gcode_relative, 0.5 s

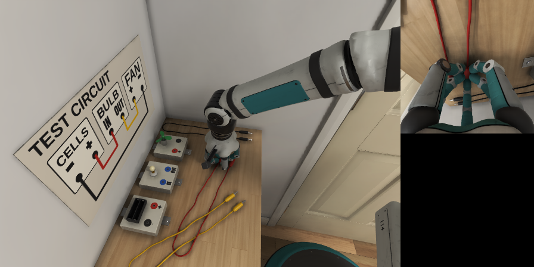R 608 -92 876, 0 -16 -99, 56 -82 13, 18, tips 0 -18 145, 17 -5 144, 7 10 142, -12 16 145, -12 -4 142. Camera 464 326 1452, 33 -61 -72, -88 -47 -1

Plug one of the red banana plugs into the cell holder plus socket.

G91 G1 X3.9 Y13.3 Z42.2 A0.2 B-3.0 C5.4 S0.1
M100 (thumb) 0.0 2.4 -0.7
M100 (index) -2.9 -0.3 -0.7
M100 (middle) -1.0 -2.6 -0.9
M100 (ring) 0.7 -1.3 -0.7
M100 (little) 2.1 0.1 -0.4
